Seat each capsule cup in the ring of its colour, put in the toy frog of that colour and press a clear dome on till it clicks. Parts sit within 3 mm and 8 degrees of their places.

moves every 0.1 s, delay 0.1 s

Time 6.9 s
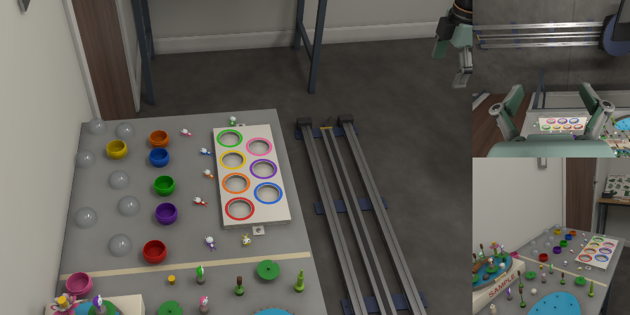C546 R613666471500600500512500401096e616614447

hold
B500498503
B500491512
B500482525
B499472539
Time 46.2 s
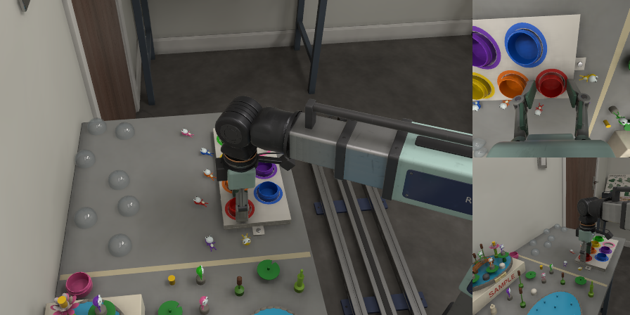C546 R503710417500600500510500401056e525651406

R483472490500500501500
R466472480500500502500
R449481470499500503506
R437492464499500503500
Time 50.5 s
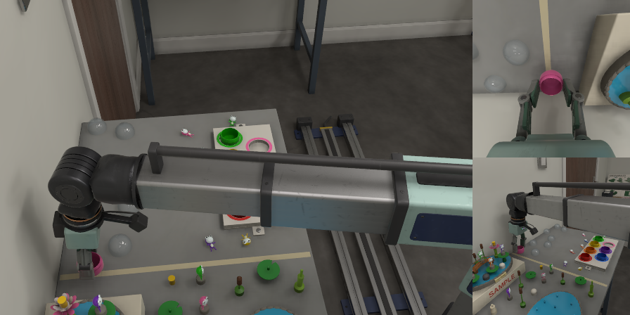C546 R435703381486599499510500401043e465646376

R556496558
R557498559
R557498559500500500500
R557498559
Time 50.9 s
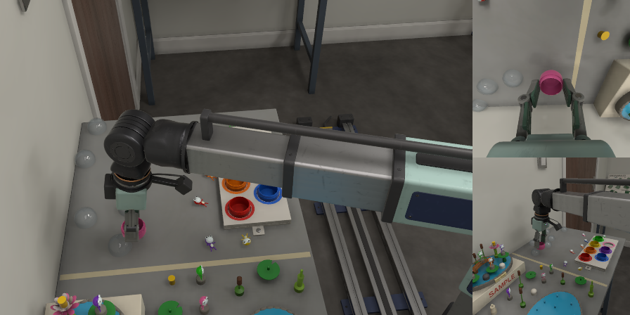C546 R453701400486599499510500401043e483644392

R556498559
R556498559
R556498559
R557498559
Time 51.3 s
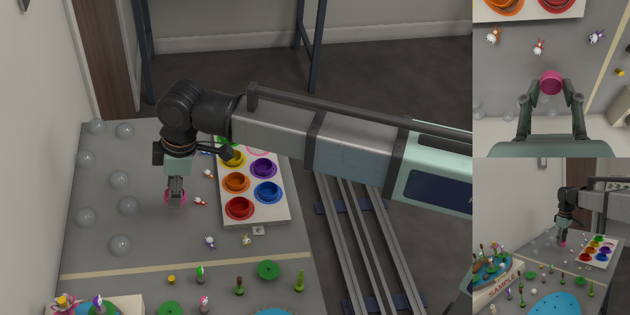C546 R471700419486599498511500401043e500643408

R557498559
R557498559
R556498559
R556498559
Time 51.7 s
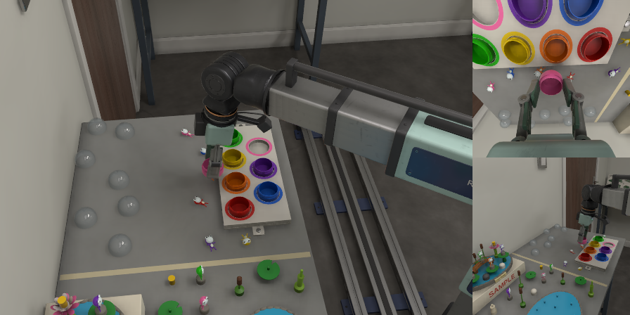C546 R490700439485599498511500401043e517643424

R555501558
R553505555
R542515544
R530523530
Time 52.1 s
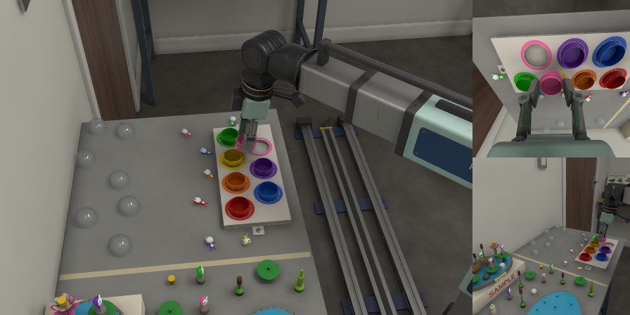C546 R508700458485599498510500401043e533643440

R516525516
R507521507
R502515503
R500511501
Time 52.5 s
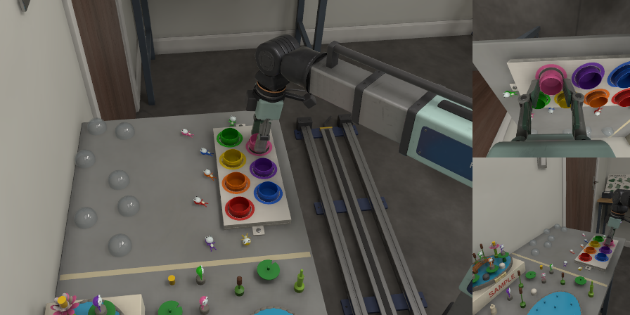C546 R514708463486599499510500401043e540649447

hold
hold
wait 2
R500500499500500500513
hold
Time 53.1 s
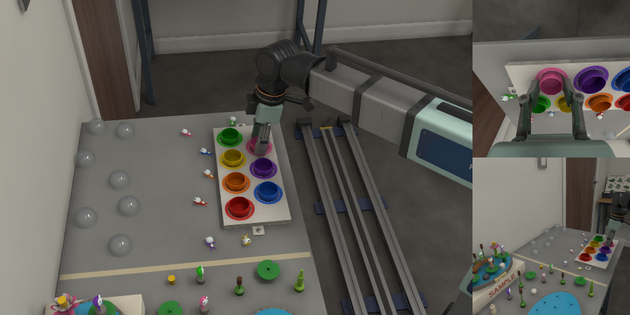C546 R514710464486599499510500401043e539651447

hold
R500500500
hold
hold
R496495500500501499500
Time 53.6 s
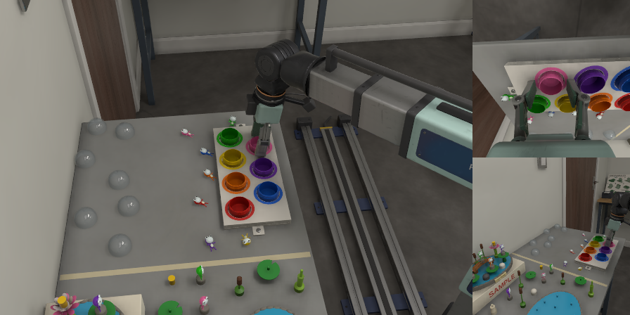C546 R514710463486599499510500401056e539651447

R490485500500503499500
R475480499499508497500
R456482499499513495500
R440490498499518493476
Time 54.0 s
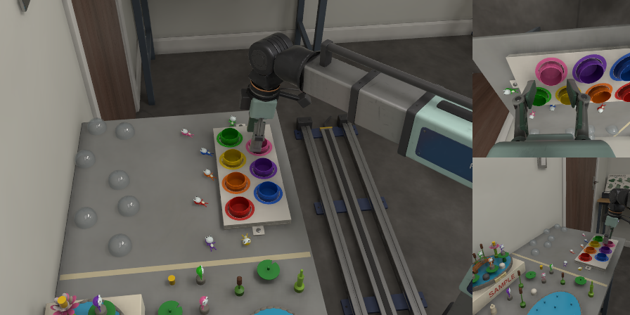C546 R510705463488599499505500400056e536648447

R430496498499521491500
R433499497499521492500
R442501498500518493500
R459503498500512495500
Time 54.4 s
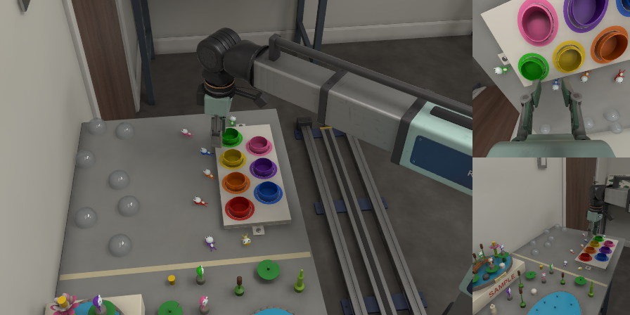C546 R488704463497600500483499402032e512646448

R478507499
R491508499500503499500
hold
R500503500
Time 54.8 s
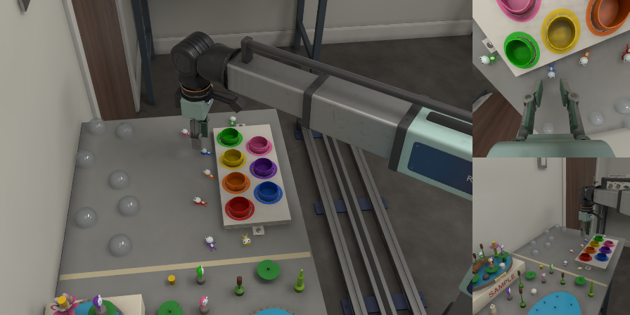C546 R480706462501600500475500403032e500647448

hold
hold
hold
R500509500500502501500
R499518500500503500500
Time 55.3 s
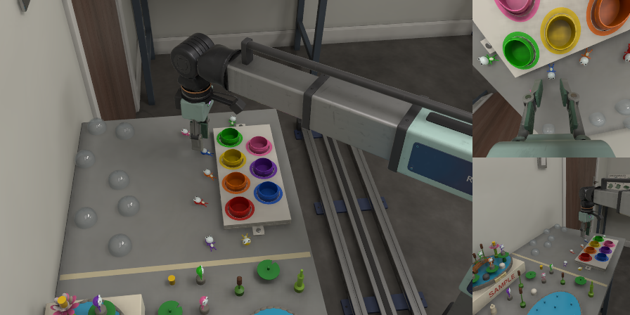C546 R480706462500600500474500403032e500648448

R499522500500503500500
R499519500500502500500
R500511500
hold
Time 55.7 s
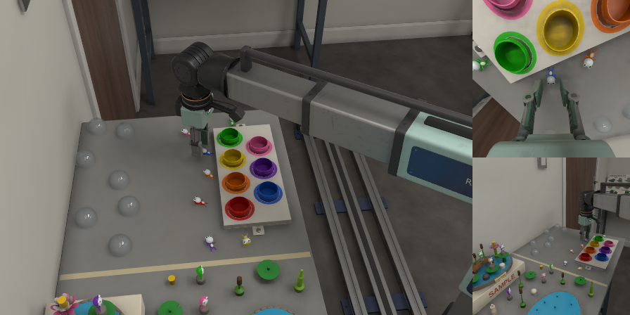C546 R480712462500600500471500404032e500653448

R500502500
R500501500500500500476
hold
hold
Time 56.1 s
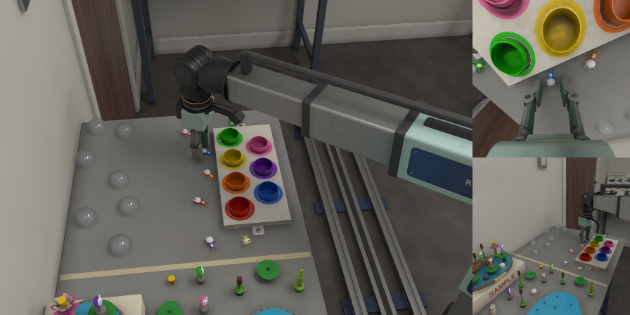C546 R480713462500600500471500404032e500654448

hold
hold
hold
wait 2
R501488499
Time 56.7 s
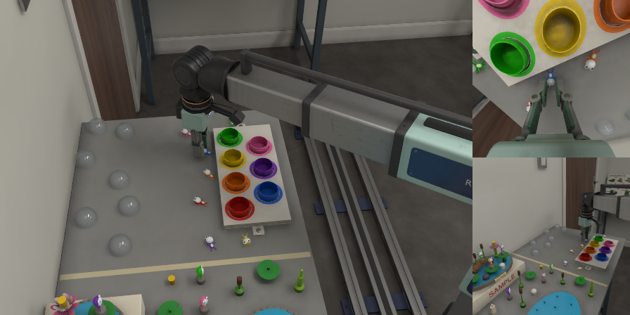C546 R480713462500600500471500404015e500654448

R504477496
R513466487
R524465477
R536474465
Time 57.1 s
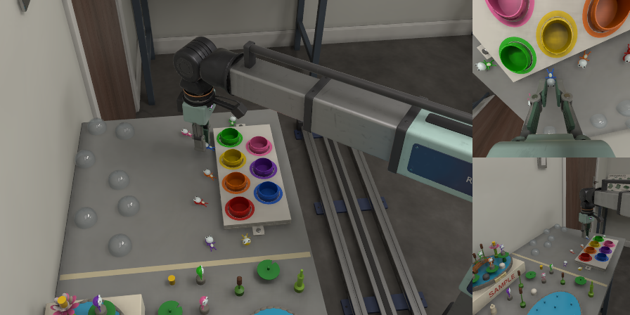C546 R482706460500600500471500404015e501649447

R544485457
R549495452
R550499451
R550501451
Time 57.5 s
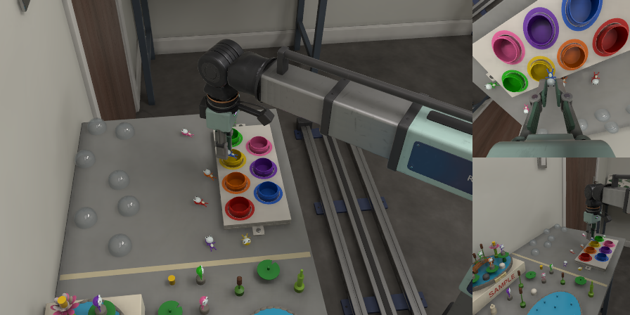C546 R496701446500600500471500404015e515643434

R548503453
R540508461
R530512471
R517515483
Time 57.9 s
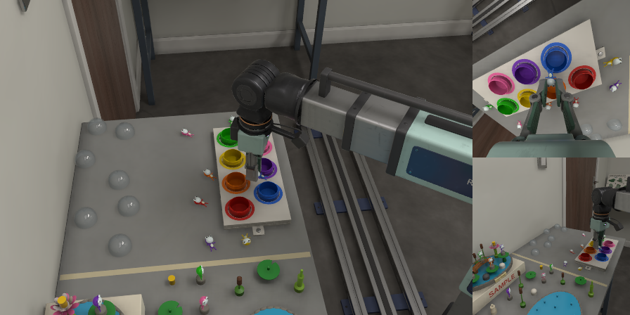C546 R511702432500600501471500404015e531644419

R508514492
R502510498
hold
hold
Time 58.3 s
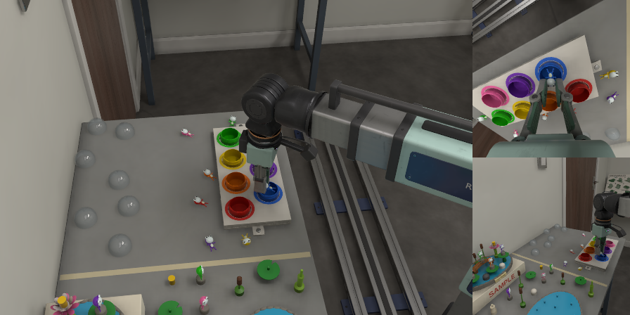C546 R514707429500600500471500404015e535648415

hold
R500500500500500500510
hold
hold
hold
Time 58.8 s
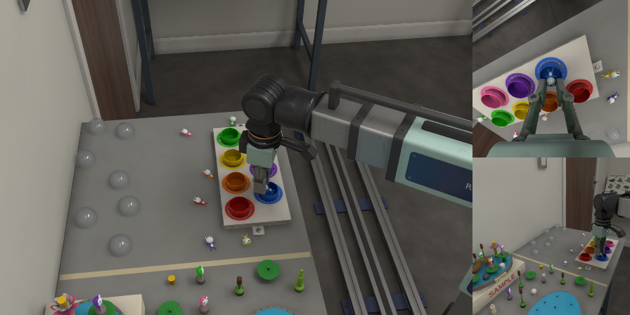C546 R514707429500600500471500404024e535648415

R499499500
R491495505500501500500
R480492511500502500500
R463492520500505500500
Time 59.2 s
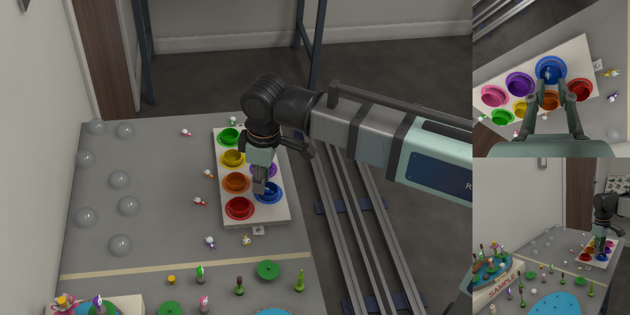C546 R513706429500600500470500404025e535648416

R450494527500506500500
R441497532500507500500
R439498533500507500500
R446499529500507500500
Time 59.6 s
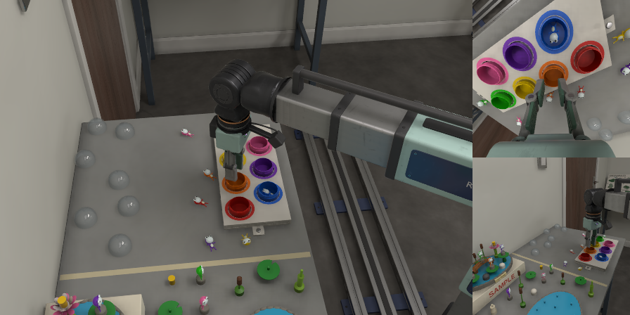C546 R497704438500600500464500407025e521646423

R457500523500506500500
R474504515
R487508507
R496508502
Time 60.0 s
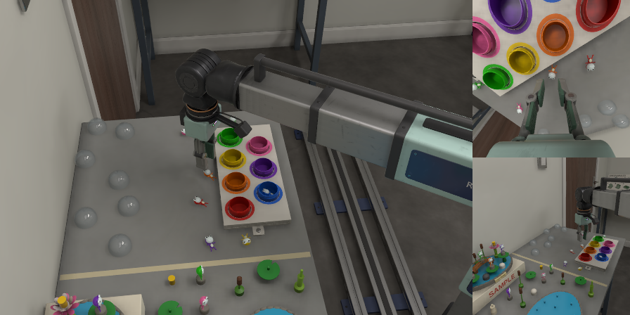C546 R483705445501600500458500409025e505646432

hold
hold
hold
R500509499
R500518499500499500500
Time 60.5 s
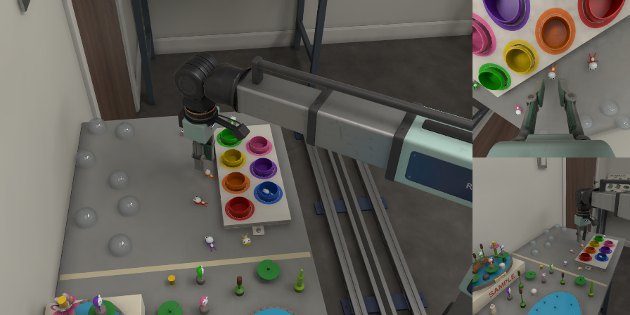C546 R483706445500600500458500409025e504648433

R499522499
R499519499
R500511499
hold
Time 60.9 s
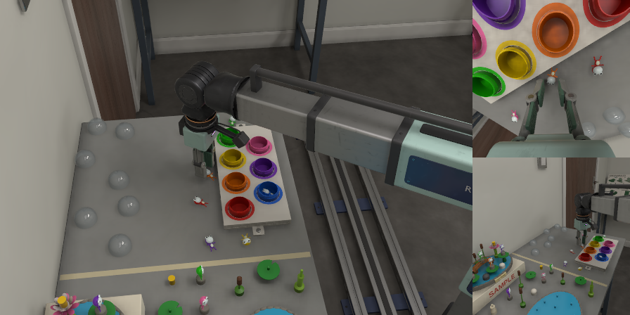C546 R483712445500600500459500409025e504653432

R500502500
R500501500500500500485
hold
hold
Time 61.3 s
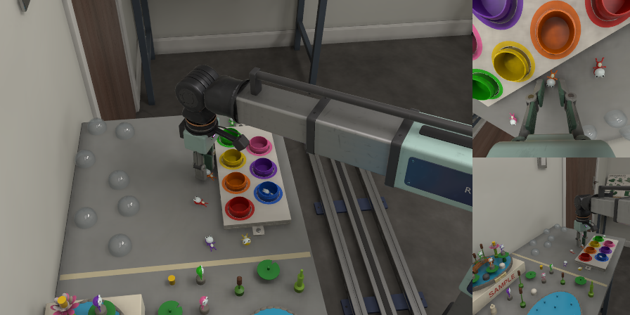C546 R483713445500600500459500409023e504654432

hold
hold
R500500500500500500495
R500500500500500500504
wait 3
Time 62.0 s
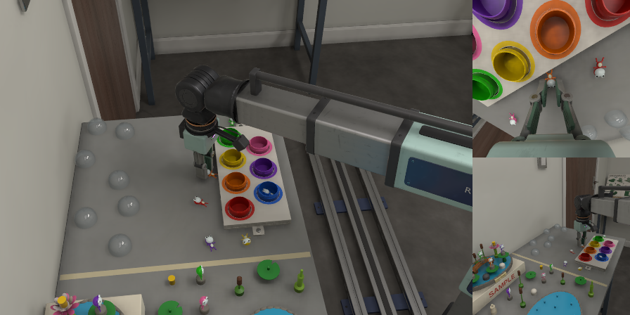C546 R483713445500600500459500409015e504654432

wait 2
R501485500
R504472498
R519463490
R534467481
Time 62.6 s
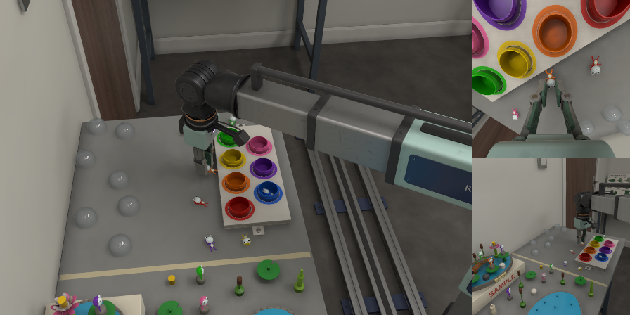C546 R483708445500600500459500409015e504651432

R541484477
R538501479
R525513486500500500500
R512515493
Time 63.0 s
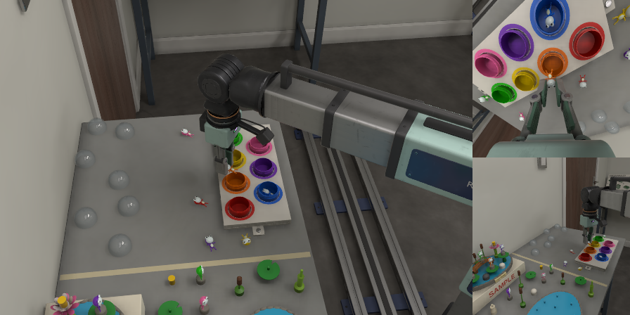C546 R496703438500600500459500409015e516645426

R503510498
hold
hold
R500501500
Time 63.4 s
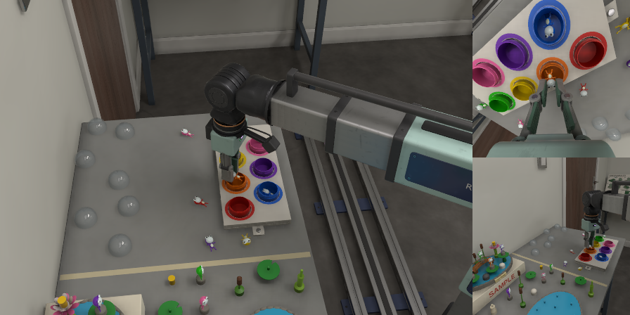C546 R497707437500600500459500409015e519648424

hold
hold
R500500500500500500510
hold
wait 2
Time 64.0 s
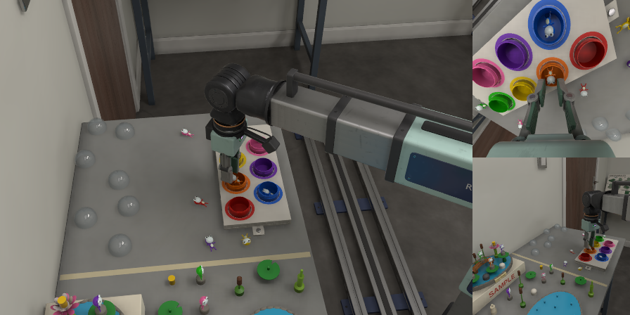C546 R497707437500600500459500409025e519648424

R496498497
R487493492500498500500
R474491483500496500507
R460492475500494500500
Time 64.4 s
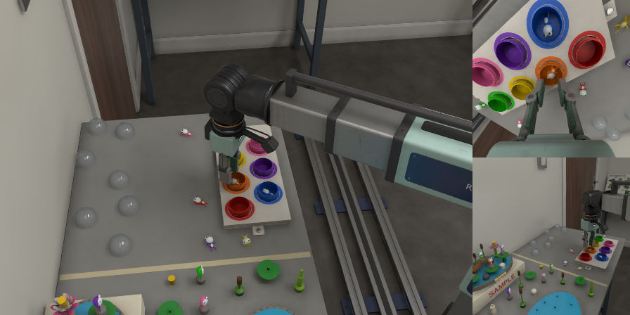C546 R496706436500600500459500409025e517648423

R454496471500494500500
R456498473500494500500
R468501480
R482506488
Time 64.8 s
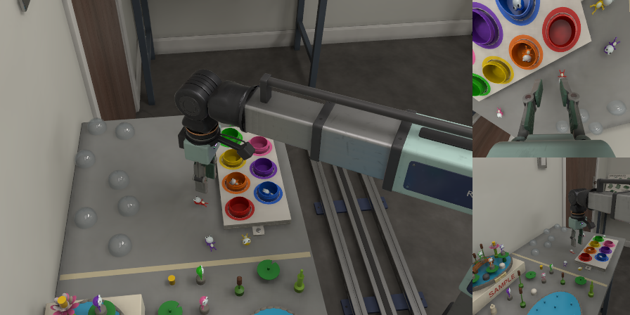C546 R483704428500600500466500406032e505646417

R493508495
hold
hold
hold
